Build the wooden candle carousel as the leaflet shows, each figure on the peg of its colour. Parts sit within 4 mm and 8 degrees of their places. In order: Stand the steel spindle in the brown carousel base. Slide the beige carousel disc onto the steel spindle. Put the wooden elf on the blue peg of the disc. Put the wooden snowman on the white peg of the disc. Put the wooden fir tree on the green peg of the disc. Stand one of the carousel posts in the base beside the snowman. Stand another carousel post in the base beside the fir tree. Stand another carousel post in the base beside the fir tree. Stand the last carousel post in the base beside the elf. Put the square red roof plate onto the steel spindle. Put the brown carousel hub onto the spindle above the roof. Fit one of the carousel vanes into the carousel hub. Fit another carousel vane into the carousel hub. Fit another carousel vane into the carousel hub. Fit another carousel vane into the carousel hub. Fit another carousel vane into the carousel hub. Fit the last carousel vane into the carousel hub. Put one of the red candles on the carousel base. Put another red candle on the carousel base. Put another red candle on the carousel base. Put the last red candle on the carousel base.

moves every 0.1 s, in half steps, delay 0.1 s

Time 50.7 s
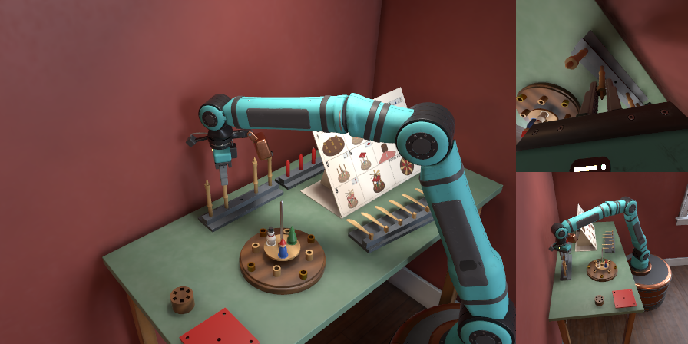C534 R465709548500600500484500599014

R516432472
R529436445
R547442409500496500500
R559446383500490500500
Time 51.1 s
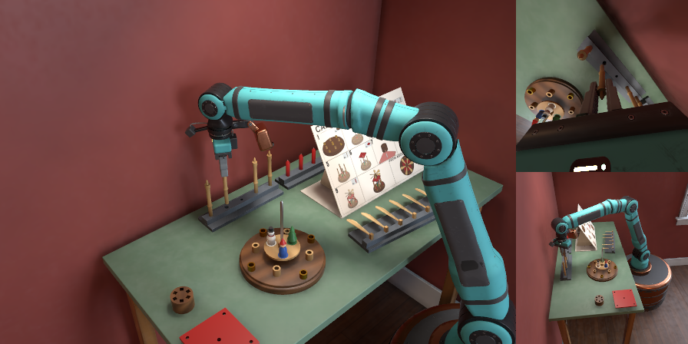C534 R466699545500600500484500599014

R566450364500482500500
R569454356500476500500
R569464356498474499500
R567474363498474499500
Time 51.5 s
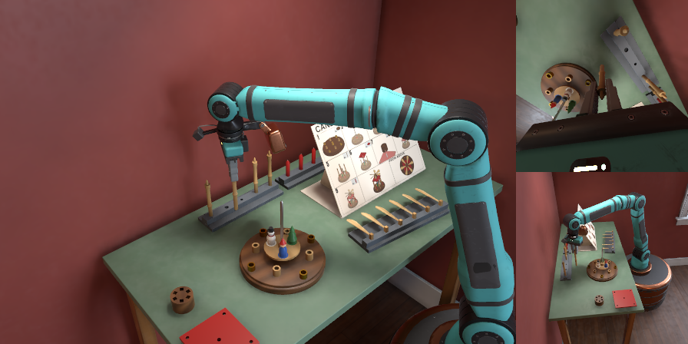C534 R475692526500600501476499597014

R561494380498480499500
R552514398500484500500
R538536422
R526550445
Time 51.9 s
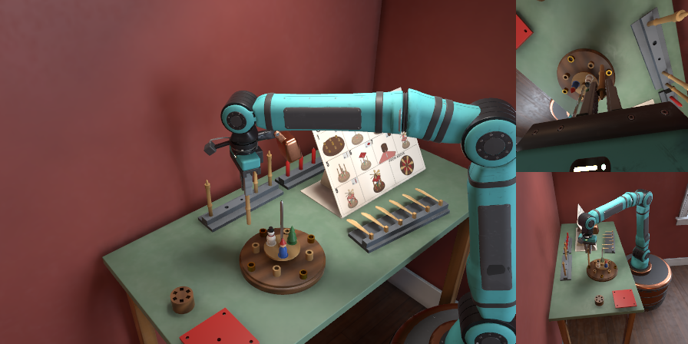C534 R485690506500600501465500594014

R518548469
R510538485
R506522494
hold
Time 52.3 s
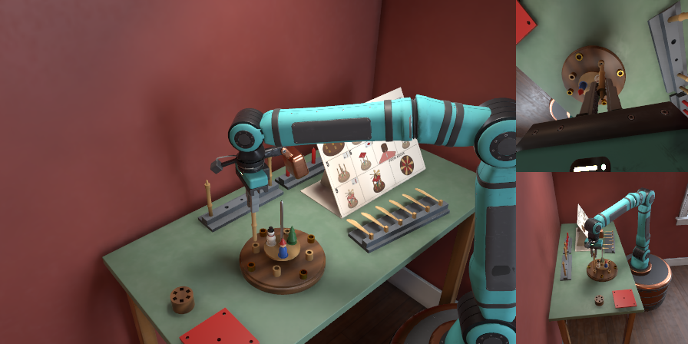C534 R488697499500600501463500593014

hold
hold
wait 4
R503502499
R503508499
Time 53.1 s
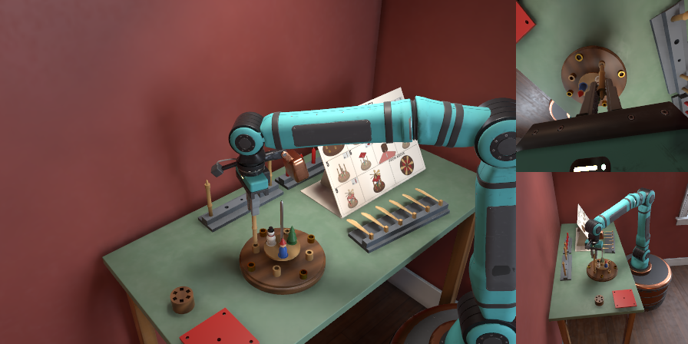C534 R488699498500600500463500593014

R503514499
R503518499
R504522500
R504526500
